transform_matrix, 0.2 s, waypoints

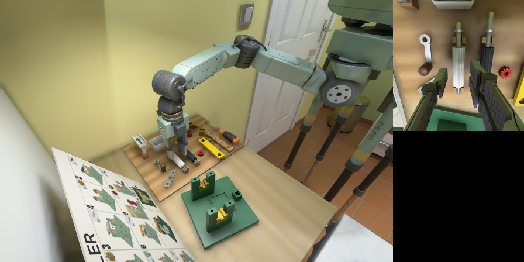R 829 -14 73, 0 0 -100, -93 -37 0, 34. Base. Camera 895 455 532, -22 -75 -62, -96 29 -1
matrix: 0.367 -0.930 0.002 0.829 -0.930 -0.367 0.001 -0.014 0.000 -0.002 -1.000 0.073; gripper: 0.034
base: 0.000 0.000 0.000

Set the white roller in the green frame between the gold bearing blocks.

matrix: 0.368 -0.930 0.002 0.829 -0.930 -0.368 0.000 -0.013 0.000 -0.002 -1.000 0.067
